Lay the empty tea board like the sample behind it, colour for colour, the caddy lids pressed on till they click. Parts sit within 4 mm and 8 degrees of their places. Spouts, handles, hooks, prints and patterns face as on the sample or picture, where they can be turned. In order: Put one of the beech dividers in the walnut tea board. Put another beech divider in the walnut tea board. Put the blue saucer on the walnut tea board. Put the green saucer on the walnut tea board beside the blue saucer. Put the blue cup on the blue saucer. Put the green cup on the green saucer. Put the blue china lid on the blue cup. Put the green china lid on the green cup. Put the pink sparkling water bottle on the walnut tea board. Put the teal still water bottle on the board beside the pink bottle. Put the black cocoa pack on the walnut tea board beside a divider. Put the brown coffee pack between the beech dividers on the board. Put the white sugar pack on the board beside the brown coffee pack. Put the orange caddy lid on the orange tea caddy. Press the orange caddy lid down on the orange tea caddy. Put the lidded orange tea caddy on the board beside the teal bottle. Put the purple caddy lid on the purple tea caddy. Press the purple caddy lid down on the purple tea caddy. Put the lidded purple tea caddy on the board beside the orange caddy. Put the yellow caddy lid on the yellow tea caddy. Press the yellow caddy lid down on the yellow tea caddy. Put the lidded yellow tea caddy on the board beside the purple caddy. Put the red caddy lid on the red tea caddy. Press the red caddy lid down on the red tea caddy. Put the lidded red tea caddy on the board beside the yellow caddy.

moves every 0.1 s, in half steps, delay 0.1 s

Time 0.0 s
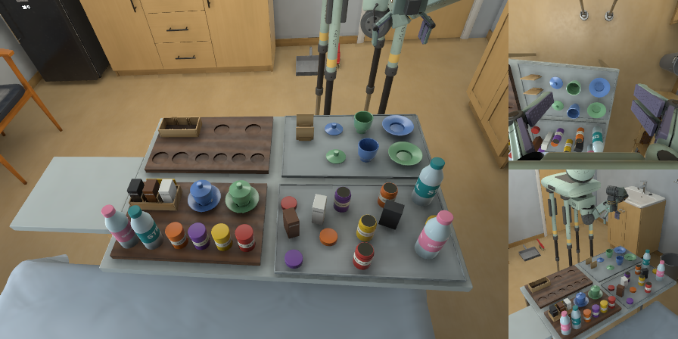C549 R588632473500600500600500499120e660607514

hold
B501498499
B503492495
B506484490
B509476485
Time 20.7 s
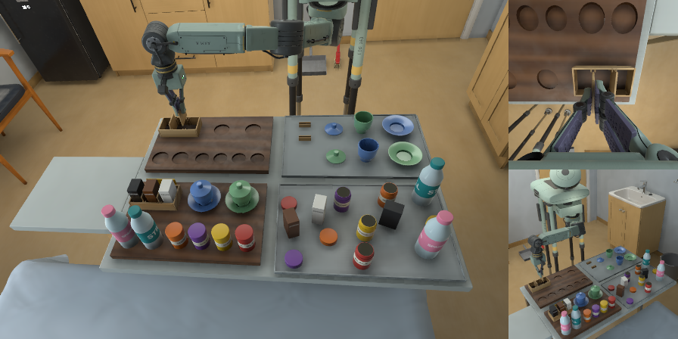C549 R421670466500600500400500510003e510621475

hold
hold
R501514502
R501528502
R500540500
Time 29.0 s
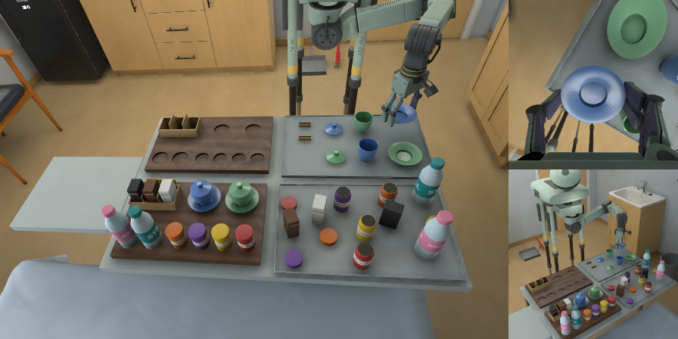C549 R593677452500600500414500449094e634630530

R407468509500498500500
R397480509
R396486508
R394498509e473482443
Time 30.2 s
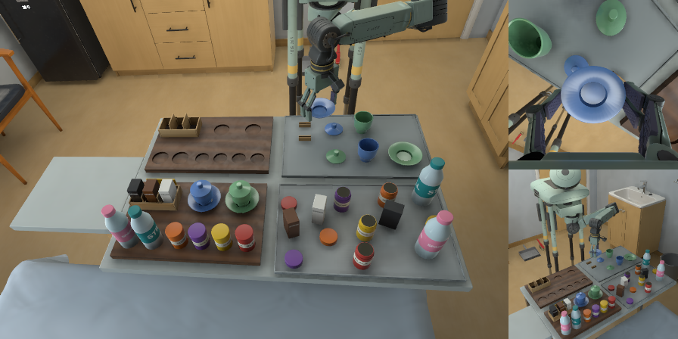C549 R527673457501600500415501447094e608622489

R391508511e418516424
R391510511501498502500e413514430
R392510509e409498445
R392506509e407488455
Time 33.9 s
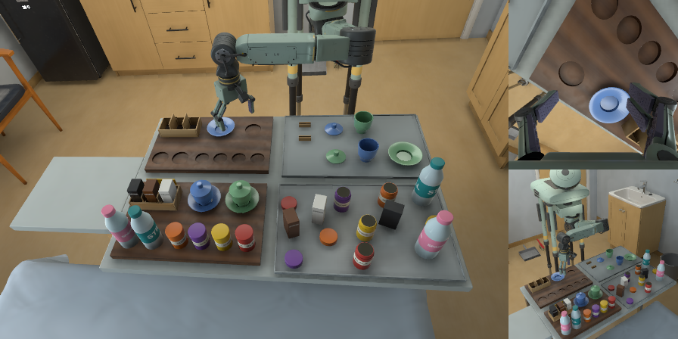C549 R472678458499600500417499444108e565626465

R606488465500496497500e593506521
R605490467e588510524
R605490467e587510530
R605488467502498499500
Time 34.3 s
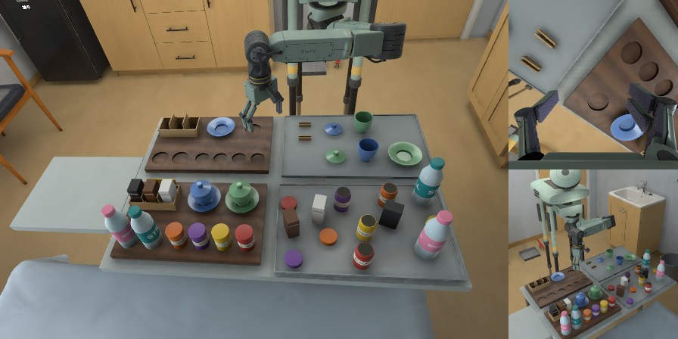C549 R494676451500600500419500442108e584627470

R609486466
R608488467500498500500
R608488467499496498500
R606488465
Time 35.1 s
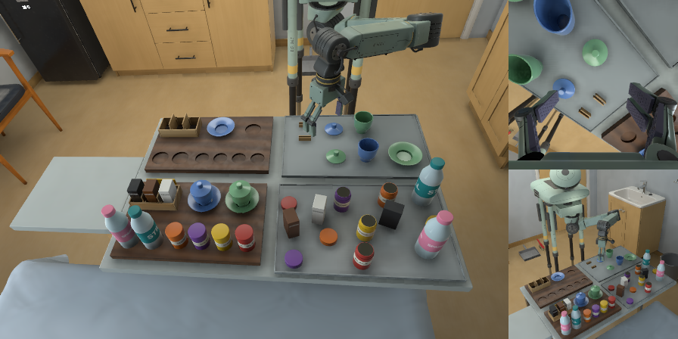C549 R540670437499600500420499439108e613630490

R605498467
R606504465500498500500
R609508466500498500500
R606508468499498498500
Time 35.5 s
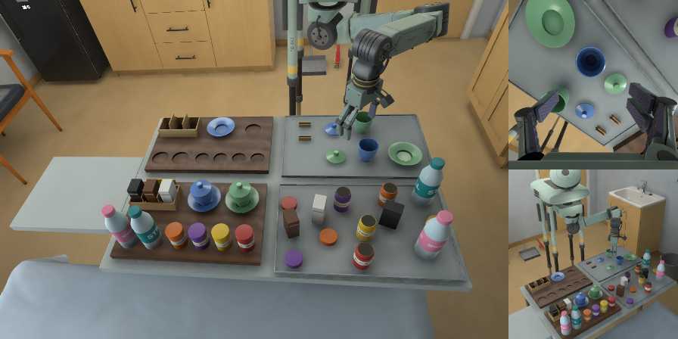C549 R563670429499600500422500438108e620631498

R603510468499498498500e519496528
R600514467499498498500e512484526
R593522471499498498500
R569544479499498498500
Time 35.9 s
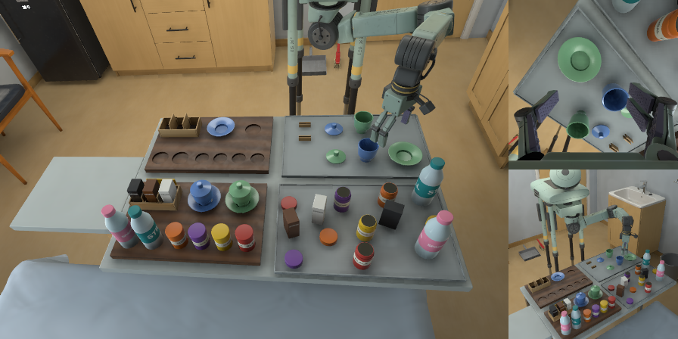C549 R585673423500600500422500437108e623630503

R538562487
R514556495
R504538499
R500518500
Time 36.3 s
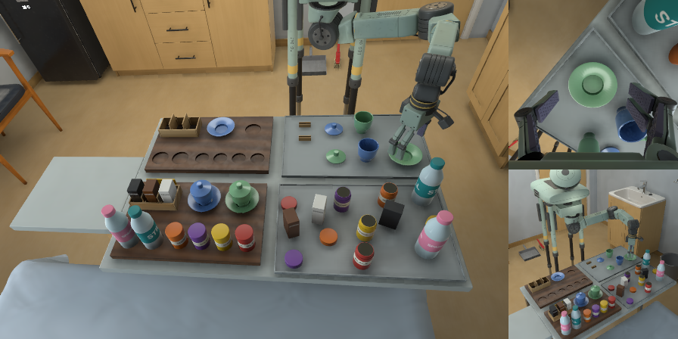C549 R592684420500600500423500436108e625636504

hold
hold
R498500501
hold
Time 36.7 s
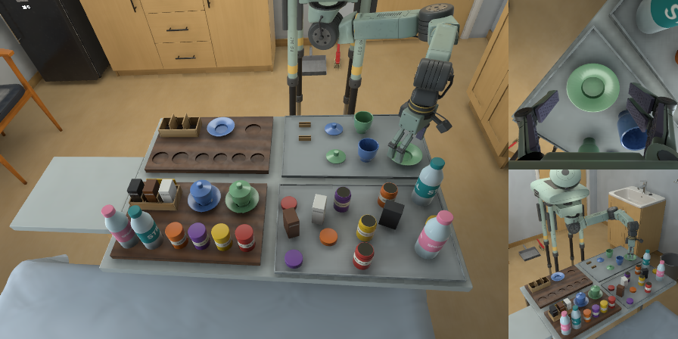C549 R592685421500600500423500436108e625636504

R500506500
R500514500
R500526500
R500532500
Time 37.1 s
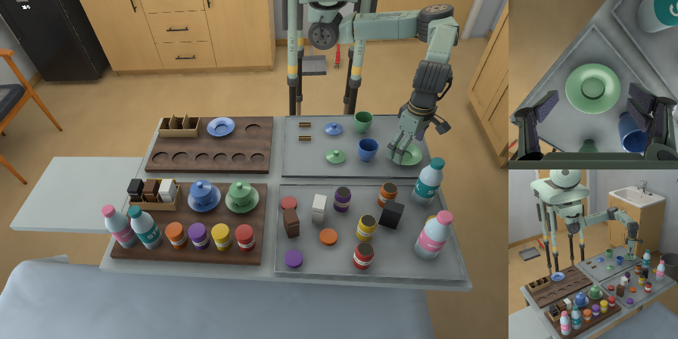C549 R592688421500600500423500436108e626637504

R500528500
R498518501
hold
hold
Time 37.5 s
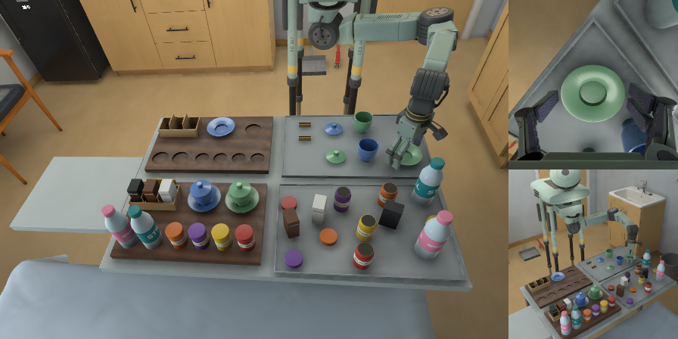C549 R592692421500600500423500436108e626639504

R502500499
R502500499500500500480
hold
hold
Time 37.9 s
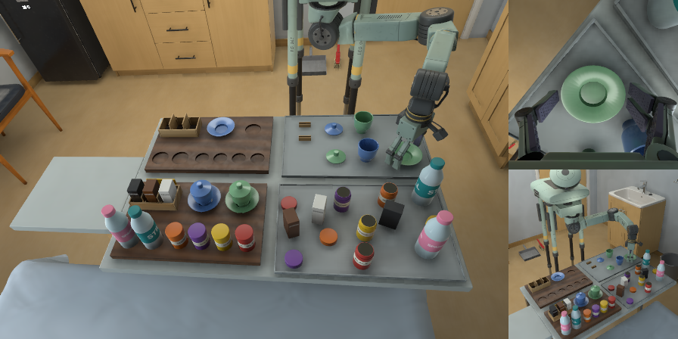C549 R592692421500600500423500436103e626639504

hold
hold
hold
R500494500
R500480500
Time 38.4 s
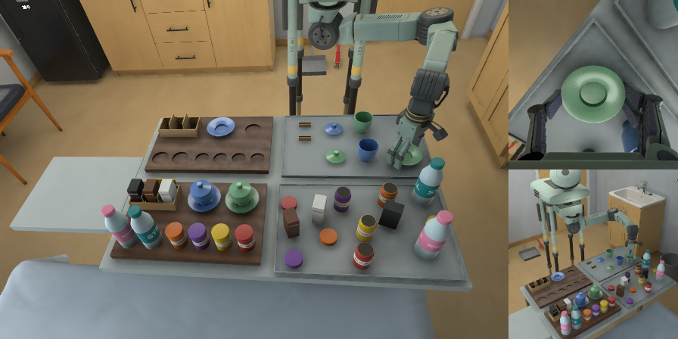C549 R592692421500600500423500436092e626639504

R500454500
R497426500
R484410505
R464412515
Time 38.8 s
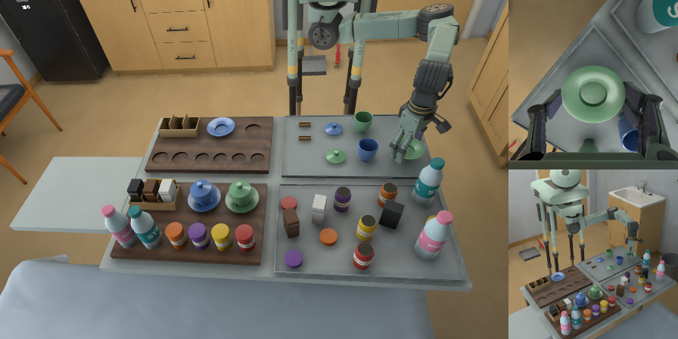C549 R592681421500600500423500436092e624633504

R438426524500498500500
R414450532
R399474535
R393490537503498500500e482488479
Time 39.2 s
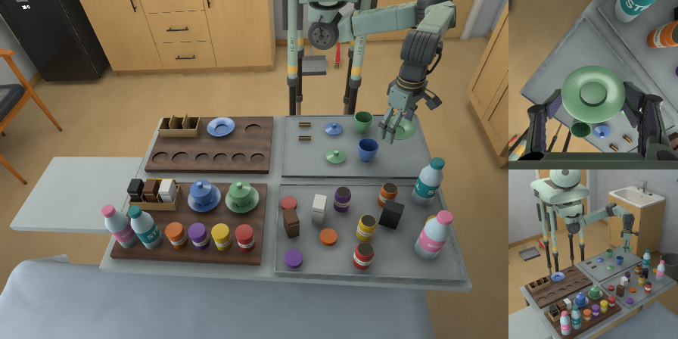C549 R577667426501600499423500436092e621625502

R392500539
R392508539
R390512540
R390512540500498503500
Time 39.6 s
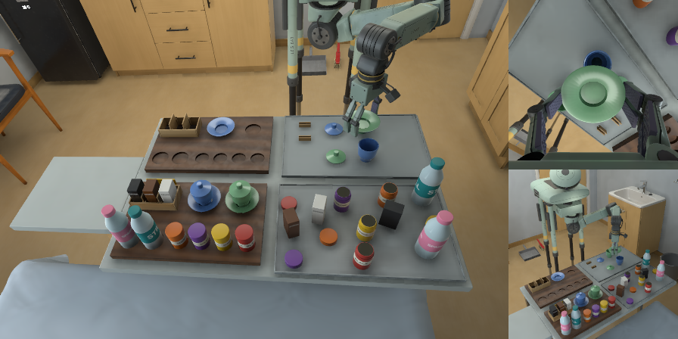C549 R554668434501600500424501435092e615622496

R394510539
R394510539501498502500e456492458
R392512539e450514443
R390512540e446518441
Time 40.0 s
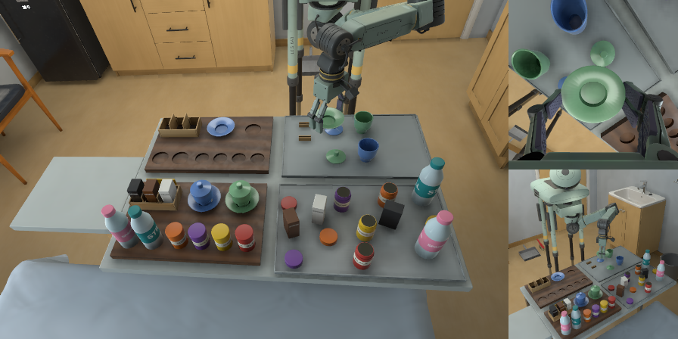C549 R531670442500600500425500434092e606621487

R390512540e436502448
R393510537498498501500e431492454
R394510539e428514447
R393510540e419518445
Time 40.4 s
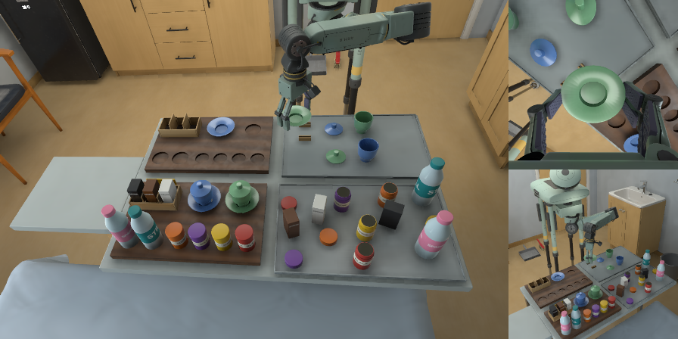C549 R508673451501600500426500433092e591622476

R392514539501498502500e412506456
R392514539e406494465
R410526533
R434546525
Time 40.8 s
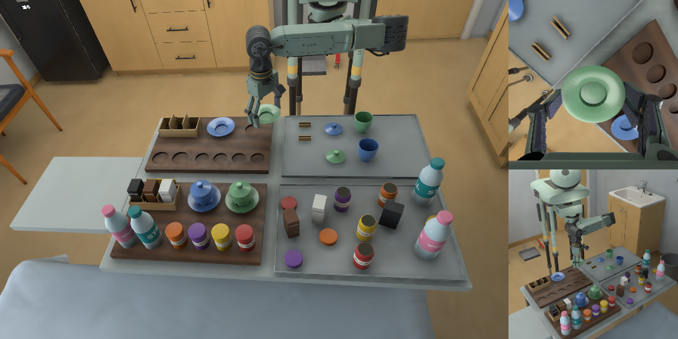C549 R485676459501600500426500433092e572622468

R461556514
R485544504
R498526501
R503512500
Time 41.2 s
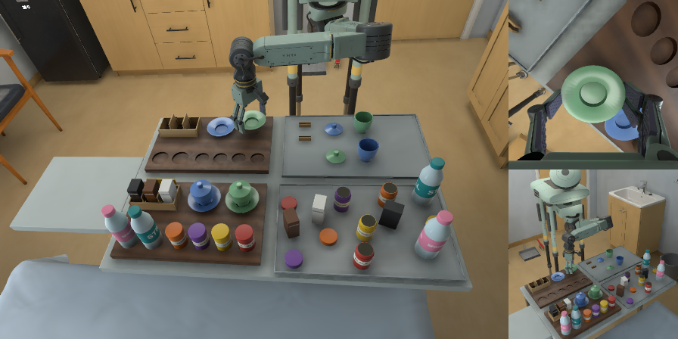C549 R478685462500600500426500432092e568626465

R502504499
hold
hold
hold
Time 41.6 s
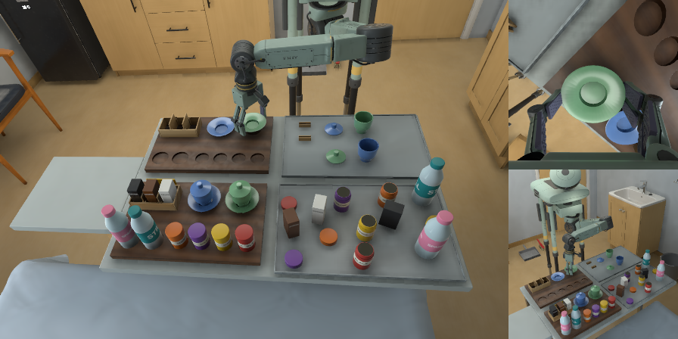C549 R478687462500600500426500432092e568626465

R500510500
R500522500
R500524500
R500520500500500500513
R501512502
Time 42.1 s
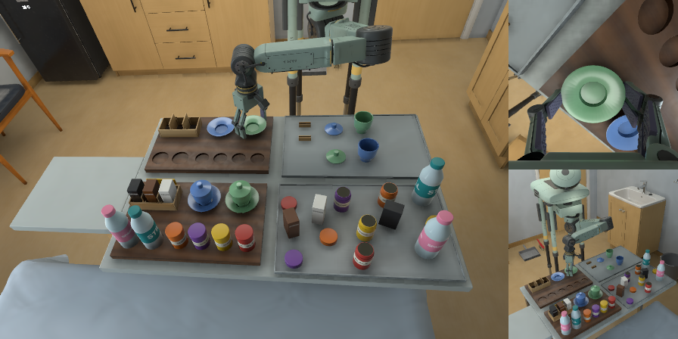C549 R478690461500600500426500432092e568628465

hold
hold
R500496500
R500486500
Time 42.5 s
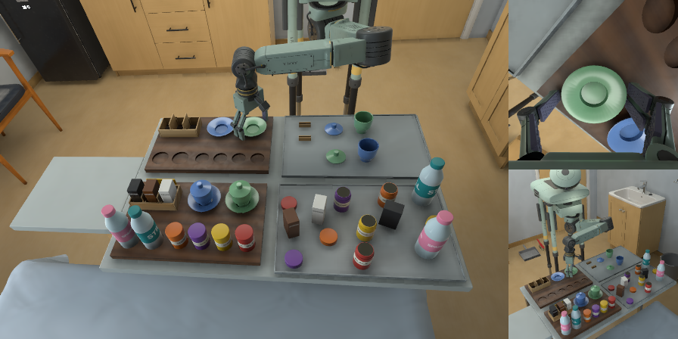C549 R478692462500600500426500432105e569628465

R500472500
R502450499
R506434495500500500467
R529446486e525484514
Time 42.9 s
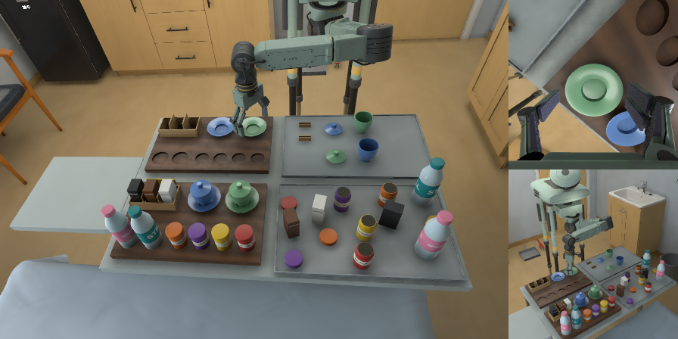C549 R478684461500600500426500433105e569623466

R556468475e549496516
R584480462e573506521
R599484456e583508528
R603486453e581510532
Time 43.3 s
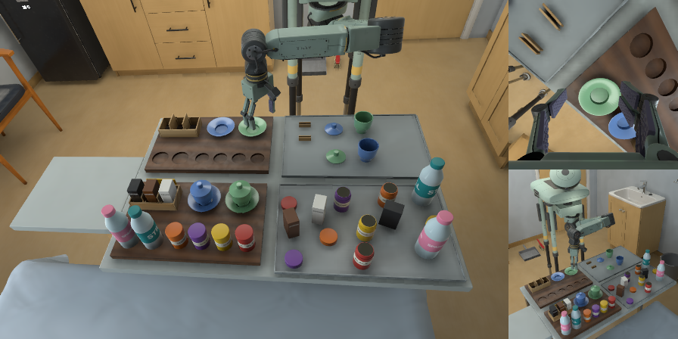C549 R492676456499600500426500432077e583624471

R604486452e578512534
R604484452e572512536
R605486454e566512538
R603486453e559510539
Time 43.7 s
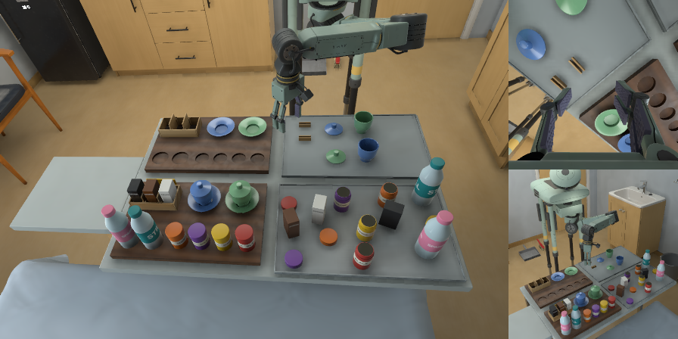C549 R514673446499600500426500432072e599627479

R603486453e553510538
R603486453e546510535
R603486453e541508534
R603486453e536508531
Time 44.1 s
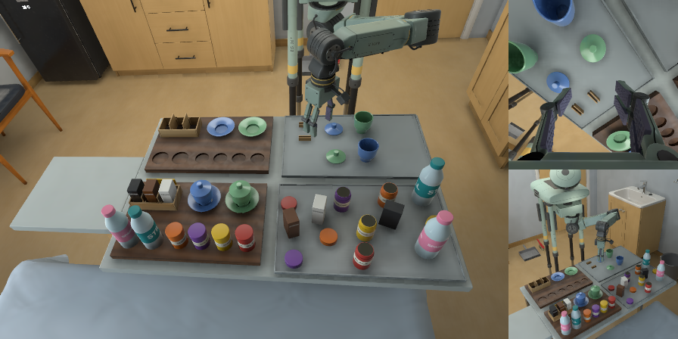C549 R536670436499600500426500433072e610629487

R601484455e530508527
R596486458
R588492461e518492524
R564510469e512482523
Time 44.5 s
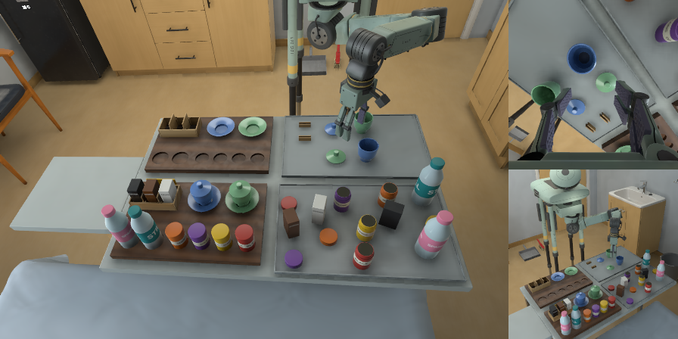C549 R557667427499600501426500433072e615630492

R540526480e509490516
R518536491
R506532498
R500520500
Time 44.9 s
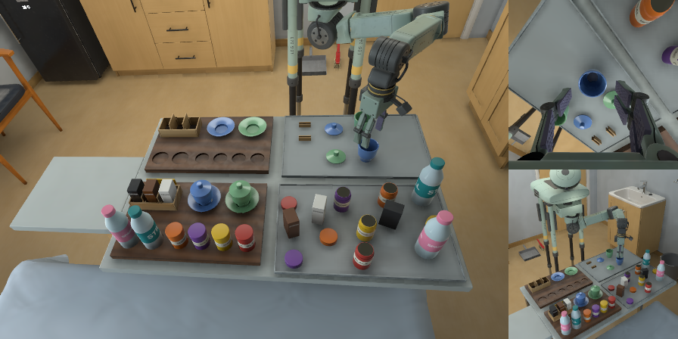C549 R565672423499600501426500433072e617630494

hold
hold
hold
R498506501
R498516501
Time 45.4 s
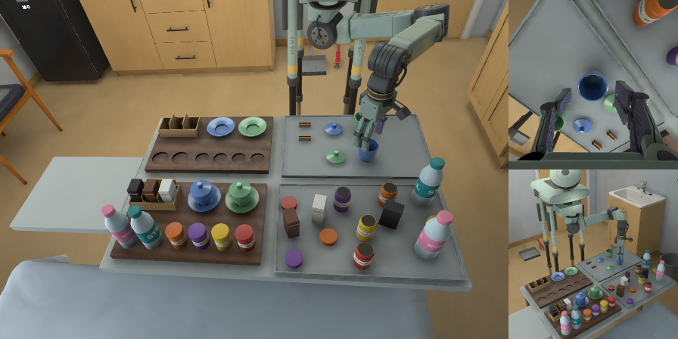C549 R565674423500600500426500432072e617630494

R500532500
R500540500
R500534500
R500522500
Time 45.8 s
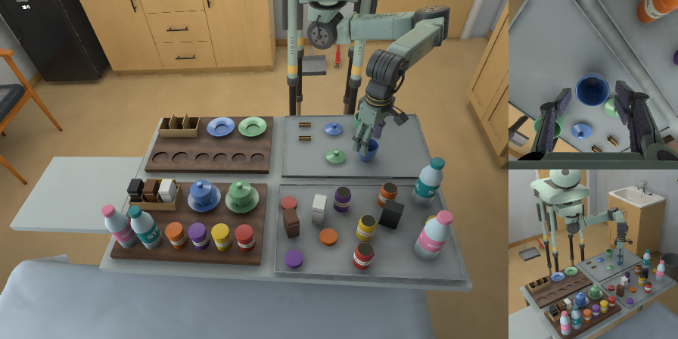C549 R564681423500600500426500432072e618634494

R501510502
hold
R500500500
R499500498500500500481
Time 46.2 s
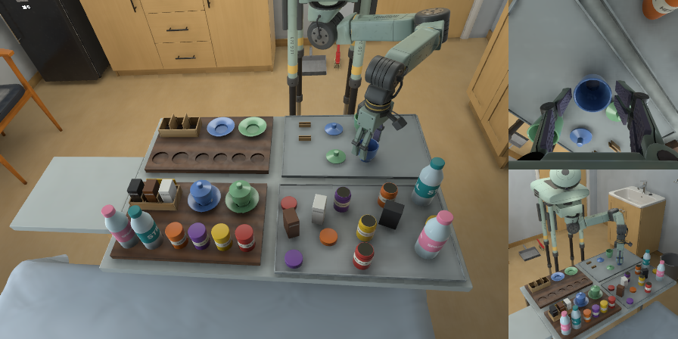C549 R565683423500600500426500432072e619634494

hold
hold
hold
hold
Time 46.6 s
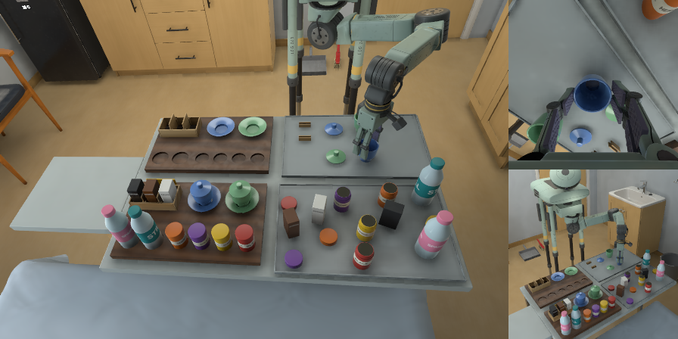C549 R564683423500600500426500432057e619634494

hold
R500498500
R500486500
R500470500
R498448501
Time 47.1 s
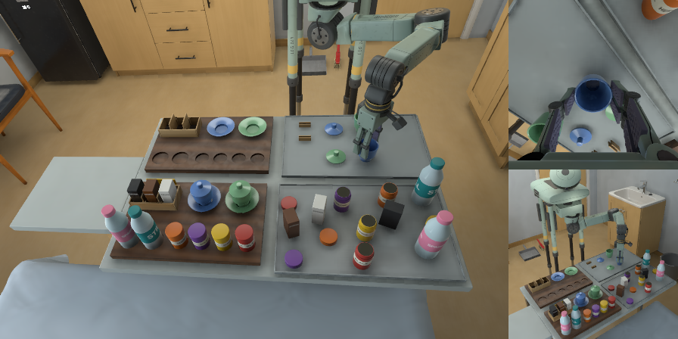C549 R564681423500600500426500432057e618633494

R494436502
R473446510
R447468519
R419488528
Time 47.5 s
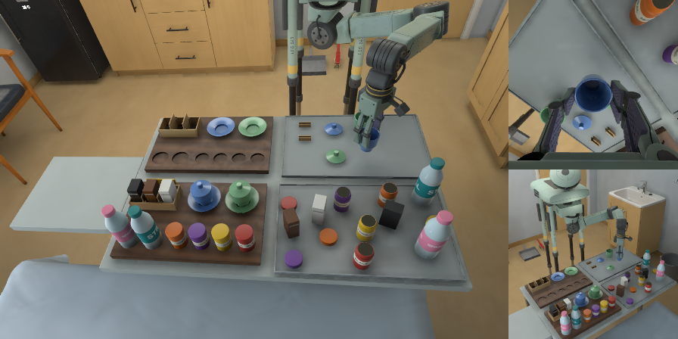C549 R561670425500600500426500432057e615627493

R402494536
R394498539500500500500
R390498540e458490464
R392498539
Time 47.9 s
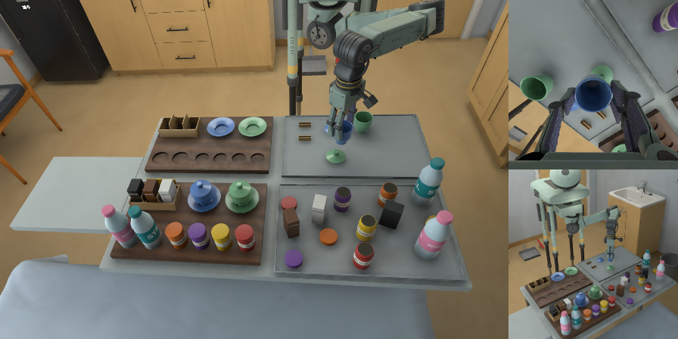C549 R540669432501600500426500432057e607623487

R394498539
R394498539
R390498540
R390498540e428488461
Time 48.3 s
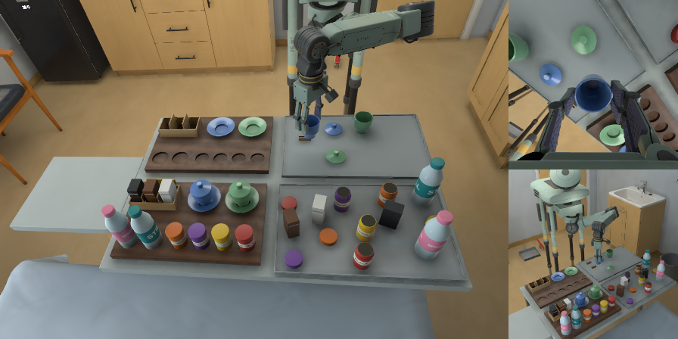C549 R517669440501600500426500432057e595620479

R392496539e426514451
R394496539e423516453
R393498537e416500465
R393498540e411490474
